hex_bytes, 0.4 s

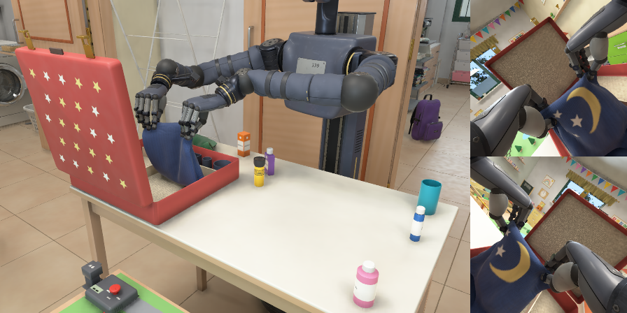R -241 347 1074, -9 90 -43, -18 -44 -88, 1, tips 15 36 124, 21 53 126, 4 52 128, -13 47 122, -27 49 109. L -136 346 995, -38 90 -21, 79 44 42, 0, tips 16 -34 124, 22 -51 126, 3 -46 125, -12 -47 122, -28 -49 109. Base. Camera 533, 0 38 92, 100 0 0

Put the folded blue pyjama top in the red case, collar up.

7CB8278AF800800800FFA8008008008008008008008008008008008008008008007C57D78B8800800800FFF800800800800800800800800800800800800800800800800800800
